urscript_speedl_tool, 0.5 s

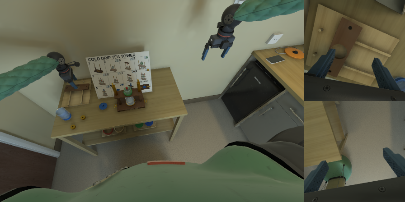R 350 468 609, 0 100 0, 98 0 19, 110. L -549 695 608, 3 100 2, 35 1 -94, 74. Base. Camera 807, 0 84 55, 100 0 0

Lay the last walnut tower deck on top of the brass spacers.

speedl(in_tool([0.000, -0.001, 0.000, 0.00, 0.00, 0.00]), a=5) # right
rq_move(0) # right
speedl(in_tool([-0.103, -0.082, 0.080, -0.05, -0.05, 0.44]), a=5) # left
rq_move(82) # left
set_base([0.000, 0.000, 0.000])
